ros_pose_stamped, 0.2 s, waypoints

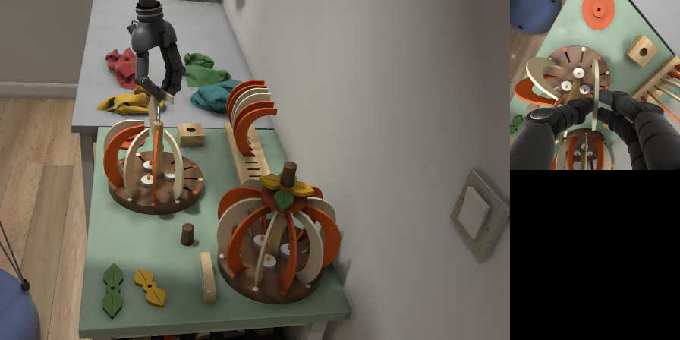R 649 -12 235, 17 -10 -98, 81 58 8, 0, tips 0 -11 175, 15 11 177, -15 11 177. Base. Camera 580 -1170 830, 23 79 -57, 97 -19 13
pose: {position: {x: 0.6492, y: -0.0116, z: 0.2349}, orientation: {x: 0.461, y: 0.882, z: -0.005, w: 0.098}}
gripper: {position: 0.0000}
thumb: {thumb_x: 0.0000, thumb_y: -0.0109, thumb_z: 0.1754}
index: {index_x: 0.0152, index_y: 0.0115, index_z: 0.1772}
middle: {middle_x: -0.0152, middle_y: 0.0110, middle_z: 0.1773}
base: {forward: 0.0000, left: 0.0000, turn_left: 0.000}

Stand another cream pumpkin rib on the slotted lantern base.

pose: {position: {x: 0.6140, y: -0.0090, z: 0.2204}, orientation: {x: 0.518, y: 0.850, z: -0.019, w: 0.092}}
thumb: {thumb_x: 0.0000, thumb_y: 0.0122, thumb_z: 0.1625}
index: {index_x: 0.0152, index_y: -0.0075, index_z: 0.1688}
middle: {middle_x: -0.0152, middle_y: -0.0082, middle_z: 0.1680}
